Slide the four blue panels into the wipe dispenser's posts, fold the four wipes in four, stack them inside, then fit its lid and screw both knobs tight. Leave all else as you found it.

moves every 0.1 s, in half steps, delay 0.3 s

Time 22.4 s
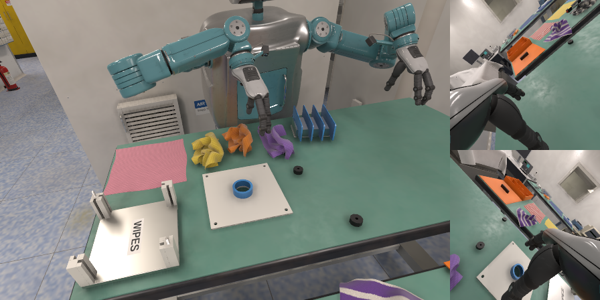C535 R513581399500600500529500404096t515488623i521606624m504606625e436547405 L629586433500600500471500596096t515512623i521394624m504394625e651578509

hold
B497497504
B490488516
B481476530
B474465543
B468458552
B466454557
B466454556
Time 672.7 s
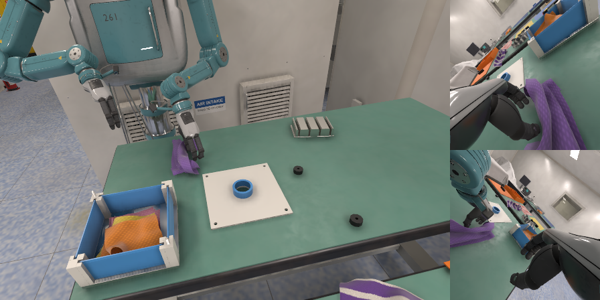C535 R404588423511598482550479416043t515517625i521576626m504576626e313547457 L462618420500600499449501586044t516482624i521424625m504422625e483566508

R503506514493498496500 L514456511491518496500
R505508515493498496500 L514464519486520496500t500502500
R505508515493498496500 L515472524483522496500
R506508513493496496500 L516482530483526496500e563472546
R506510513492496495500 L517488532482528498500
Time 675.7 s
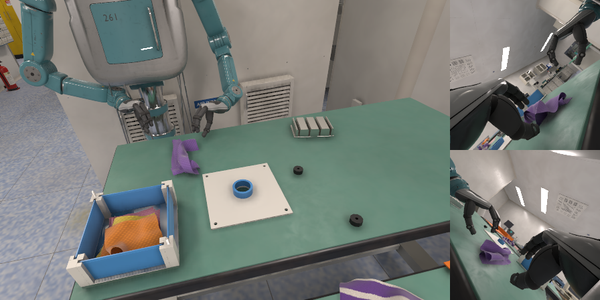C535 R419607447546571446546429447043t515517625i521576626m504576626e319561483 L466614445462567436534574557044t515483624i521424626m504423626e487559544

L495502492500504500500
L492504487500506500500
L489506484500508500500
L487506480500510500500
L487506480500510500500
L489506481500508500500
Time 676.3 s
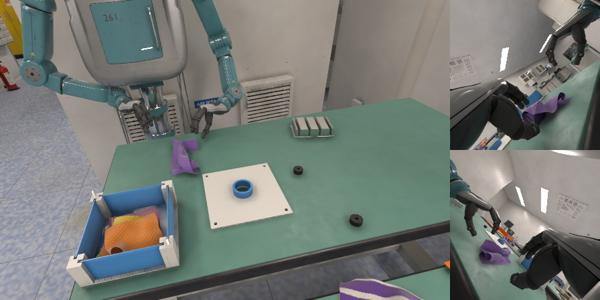C535 R419607447546571446546429447043t515517625i521576626m504576626e319561483 L465614443460567437536574556044t515483624i521424626m504423626e488560542

L486506484500506500500
L486504484
L487502487
L488500485e488506490
L489500488
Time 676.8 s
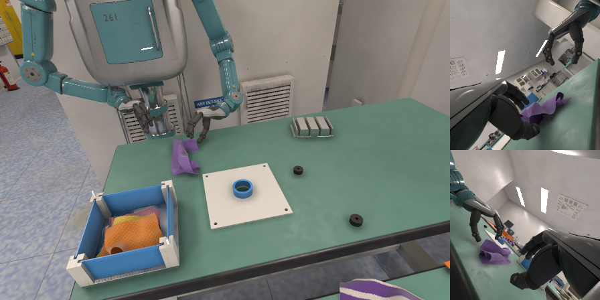C535 R419607447546571446546429447043t515517625i521576626m504576626e319561483 L462616439455567440540575553044t515483624i521424626m504423626e490562535

L489500488
L490500489
L492500490
L492500490
L491498492
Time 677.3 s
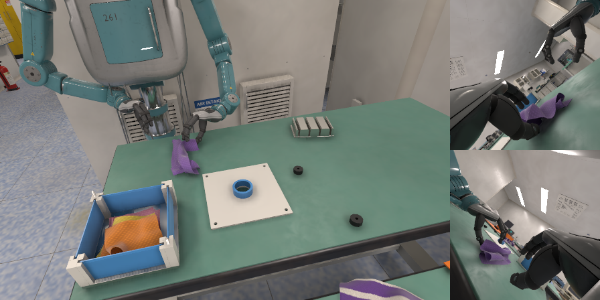C535 R419607447546571446546429447043t515517625i521576626m504576626e319561483 L458616435455567441540574553044t515483624i521424626m504423626e488563532

L493494493
L495492497
L497492498
L497490498
L497490498
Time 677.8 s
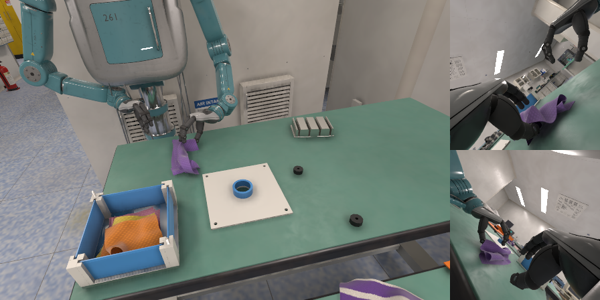C535 R419607447546571446546429447043t515517625i521576626m504576626e319561483 L456616433455567440540574553044t515483624i521424626m504423626e487564531

L498494499
L501496498
hold
L500498500
hold
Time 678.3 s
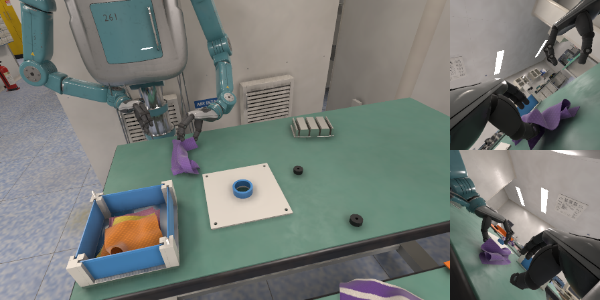C535 R419607447546571446546429447043t515517625i521576626m504576626e319561483 L456614432455567441540574553044t515483624i521424626m504423626e488563532

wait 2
L500498500
L498496499
L499492497
L498488496
L497486498
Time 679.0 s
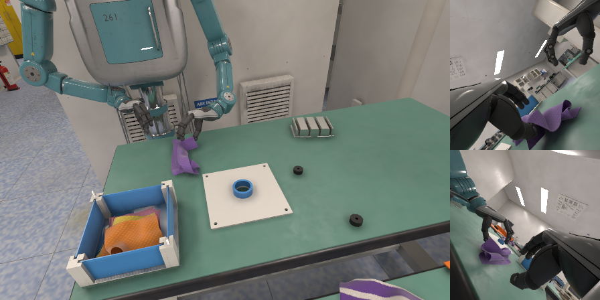C535 R419607447546571446546429447043t515517625i521576626m504576626e319561483 L456613432455567440540574553044t515483624i521424626m504423626e488563532

L497488498
L498490499
L498492499
L500496500500502500500
hold
